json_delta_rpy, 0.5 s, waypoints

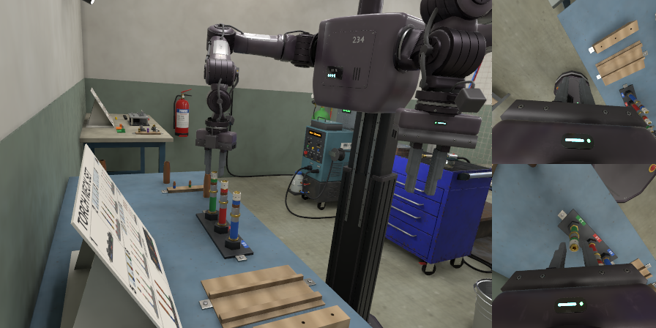R 473 -167 161, 0 -1 -100, -57 82 0, 31. L 449 400 286, 0 0 -100, 63 -78 0, 20. Base. Camera 1002 612 434, -62 -74 -25, -78 62 8

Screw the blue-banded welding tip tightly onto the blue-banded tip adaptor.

{"right": {"position": {"x": -3.8, "y": -64.3, "z": 12.3}, "rotation": {"roll": 0.4, "pitch": 0.1, "yaw": 22.9}, "grip": 0.21}, "left": {"position": {"x": -0.3, "y": 0.0, "z": 0.2}, "rotation": {"roll": 0.0, "pitch": 0.1, "yaw": 0.0}}}
